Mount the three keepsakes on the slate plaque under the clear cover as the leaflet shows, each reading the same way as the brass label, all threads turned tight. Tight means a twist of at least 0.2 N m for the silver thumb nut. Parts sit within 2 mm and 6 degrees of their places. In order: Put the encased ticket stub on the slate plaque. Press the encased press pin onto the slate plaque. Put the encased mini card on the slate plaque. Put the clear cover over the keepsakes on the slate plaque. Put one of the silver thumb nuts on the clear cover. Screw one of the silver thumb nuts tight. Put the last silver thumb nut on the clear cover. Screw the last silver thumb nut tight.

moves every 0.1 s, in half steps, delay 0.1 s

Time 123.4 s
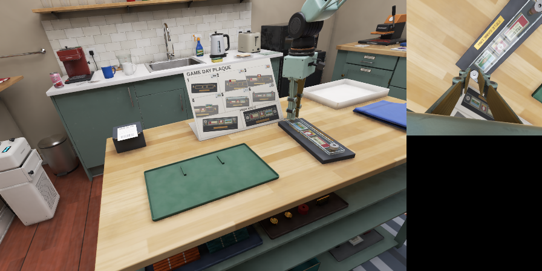C530 R591601457500600500420500439024e622443370

R500500500500514500500
hold
hold
R500500500500496500511
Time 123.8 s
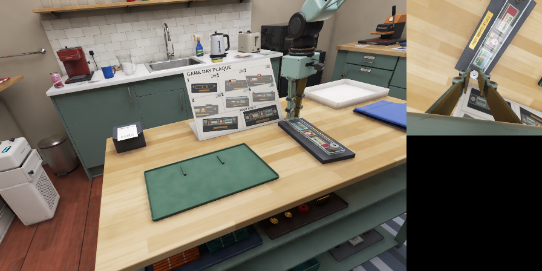C530 R591601457500600500417500445024e622443370

R500500500500486500500
R500500500500460500500
R500500500500436500500
R500500500500424500500
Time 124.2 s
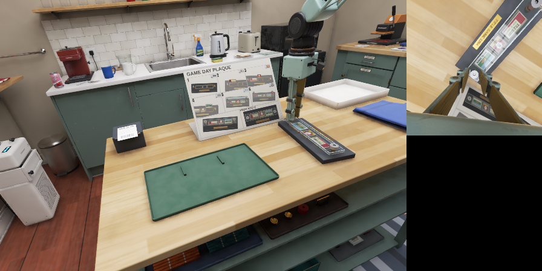C530 R591601457500600500436500423035e622443370

R500500500500422500500
R500500500500422500500
R500500500500422500500
R500500500500422500500
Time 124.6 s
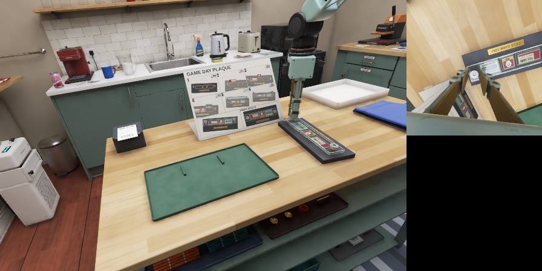C530 R591601457500600500492500400035e622443370

R500500500500422502500
R500500500500422500500
R500500500500424500500
R498500500500424500500
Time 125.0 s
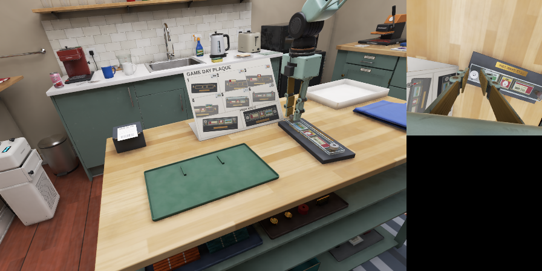C530 R591601457500600500550500413035e622443370

R502500500500422500500
R500500500500422500500
R500500500500422500500
R500500500500422500500
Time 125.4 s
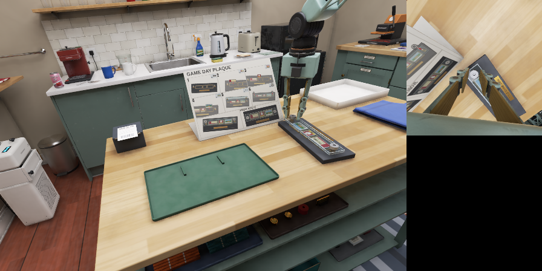C530 R591601457500600500590500457035e623443370

R500500500500424500500
R500500500500424500500
R500500500500422500500
R500500500500422500500
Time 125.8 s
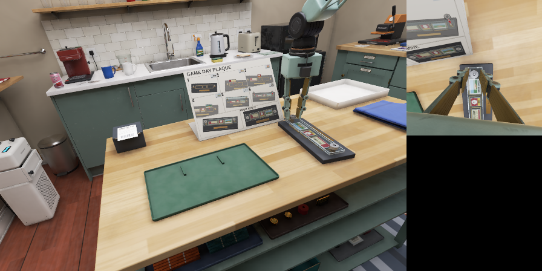C530 R591601457500600500599500516035e623443370

R500500500500422500500
R500500500500422500500
R500500500500424500500
R500500500500424500500
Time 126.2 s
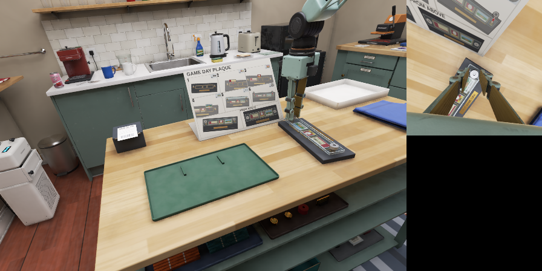C530 R591601457500600500572500569035e623443370

R500500500500422500500
R500500500500422500500
R500500500500422500500
R500500500500424500500
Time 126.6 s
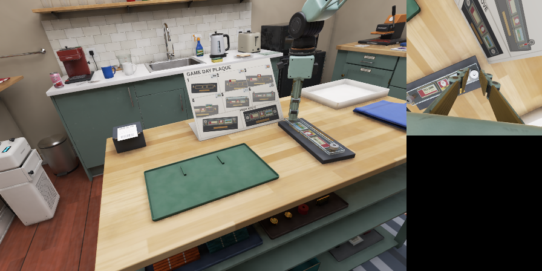C530 R591601457500600500519500598035e623443370

R500500500500424500500
R500500500500422500500
R500500500500428500500
R500500500500456500500
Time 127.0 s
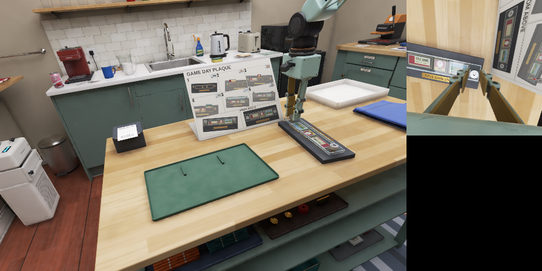C530 R591601457500600500462500592035e623443370

hold
hold
hold
R500500500500504500480
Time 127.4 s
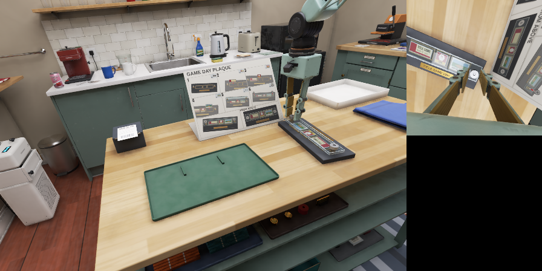C530 R591601457500600500456500590035e623443370

R500500500500512500500
R500500500500538500500
R500500498500566500500
R500500498500578500500
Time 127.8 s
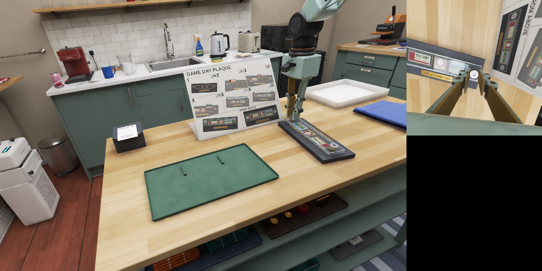C530 R591601457500600500483500599025e623443370

R500500498500578500500
R500500500500578500500
R500500500500578500500
R500500500500578500500
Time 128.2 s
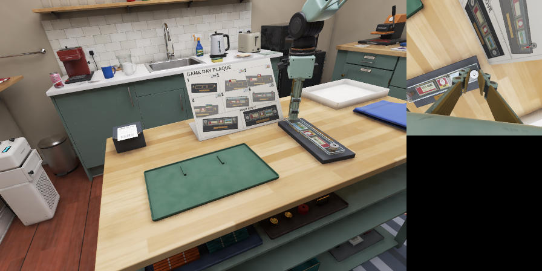C530 R591601457500600500543500590025e623443370

R500500500500576500500
R500500500500576500500
R500500500500578500500
R500500500500578500500
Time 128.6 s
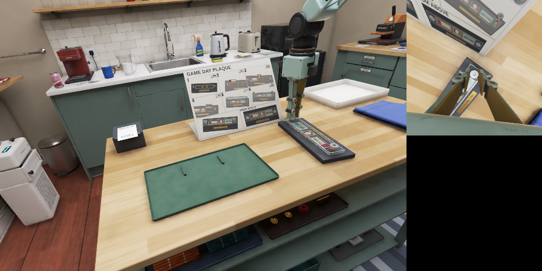C530 R591601457500600500586500550025e623443370

R500500500500578500500
R500500500500576500500
R500500500500576500500
R500500500500578500500
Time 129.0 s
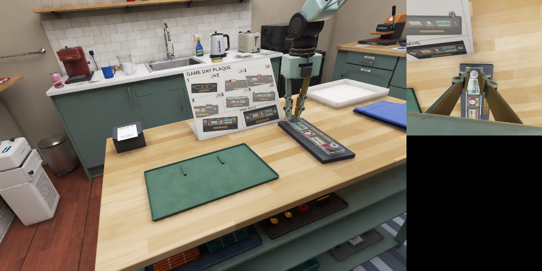C530 R591601457500600500600500493025e623443370

R500500500498578500500
R500500500498576500500
R500500500500576500500
R500500498502578500500
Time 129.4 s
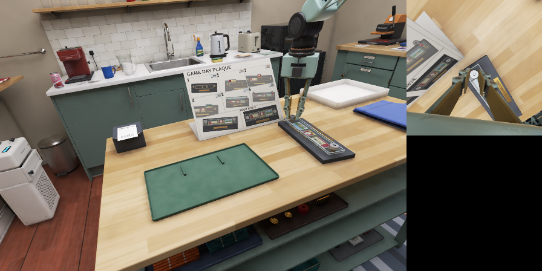C530 R591601457500600500578500438025e623444370

R500500500500578500500
R500500500500578500500
R500500500500578500500
R500500498500578500500
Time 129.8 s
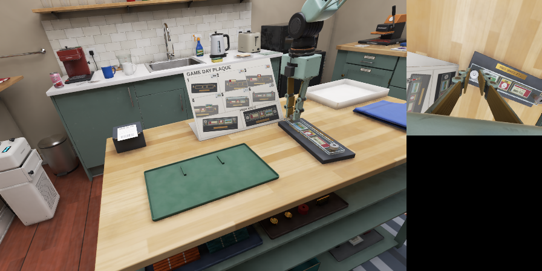C530 R591601457500600500529500404027e622443370

R500500500500578500500
R500500500500578500500
R500500500500578500500
R500500500500578500500
